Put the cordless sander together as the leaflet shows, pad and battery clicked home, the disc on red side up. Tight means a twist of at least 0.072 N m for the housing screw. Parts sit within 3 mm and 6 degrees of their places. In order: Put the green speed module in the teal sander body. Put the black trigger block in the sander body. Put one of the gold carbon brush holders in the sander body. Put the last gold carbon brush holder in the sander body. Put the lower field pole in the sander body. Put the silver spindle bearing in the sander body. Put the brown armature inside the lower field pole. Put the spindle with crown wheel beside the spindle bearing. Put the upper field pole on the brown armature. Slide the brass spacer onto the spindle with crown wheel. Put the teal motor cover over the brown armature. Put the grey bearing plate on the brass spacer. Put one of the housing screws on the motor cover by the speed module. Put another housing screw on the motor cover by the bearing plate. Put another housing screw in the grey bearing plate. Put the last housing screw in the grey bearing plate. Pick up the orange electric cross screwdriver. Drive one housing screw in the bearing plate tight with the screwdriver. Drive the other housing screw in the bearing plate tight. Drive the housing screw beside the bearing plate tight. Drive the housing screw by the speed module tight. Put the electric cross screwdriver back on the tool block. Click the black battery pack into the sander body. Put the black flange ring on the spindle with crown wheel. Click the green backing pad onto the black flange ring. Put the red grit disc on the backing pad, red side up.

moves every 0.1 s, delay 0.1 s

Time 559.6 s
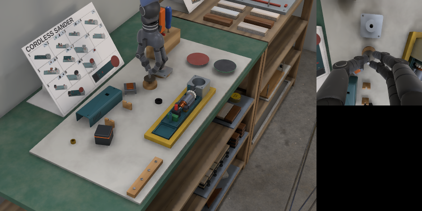C539 R492761637500600500587500451004t500487678i515517678m485510677e573625689

Rt500509494
hold
hold
R501497499
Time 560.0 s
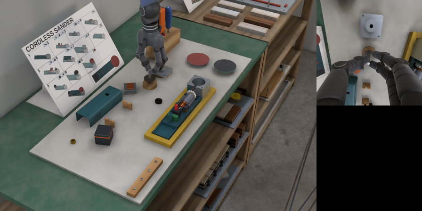C539 R492761637500600500587500451003t500487676i515517678m485509677e573625689

R501495499
R500492499
R500491499
R501490499
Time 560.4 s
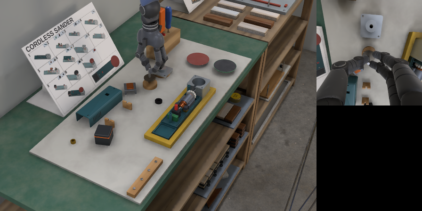C539 R491759637500600500587500451004t500487676i515517678m485509677e573624689

R501490499
R501492498
hold
hold
